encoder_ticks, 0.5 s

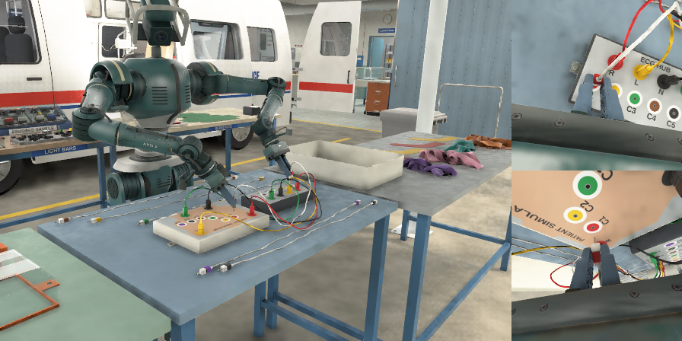R joints 69 43 -85 84 93 -45 -29, 566 -133 93, 27 53 -80, -89 47 1, 12. L joints 86 59 -116 120 31 -62 92, 477 271 92, 59 11 -80, 15 -99 -2, 12. Torso joints 491. Base. Camera 1469 -1053 523, -64 73 -25, 75 66 2
2835,2532,1077,2998,3109,1532,1717,12,3026,2724,727,3416,2401,1339,3098,12,491,0,0,2048

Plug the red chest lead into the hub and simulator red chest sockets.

2807,2519,1078,2972,3106,1553,1695,0,2989,2708,725,3386,2366,1356,3118,0,491,0,0,2048
